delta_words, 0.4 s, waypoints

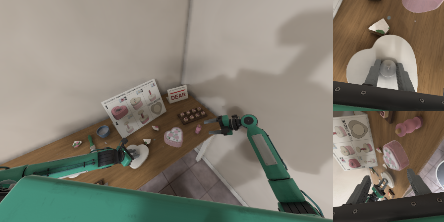R 257 600 408, -79 56 23, 47 81 -35, 75. L -194 721 296, 43 79 44, 70 1 -71, 32. Base. Camera 779, 0 74 67, 100 0 0

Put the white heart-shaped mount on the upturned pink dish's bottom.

R right 0 tipaway 0 L right 44 up 44 away 31 tipnear 1 ccw 6 close 10 B500500500
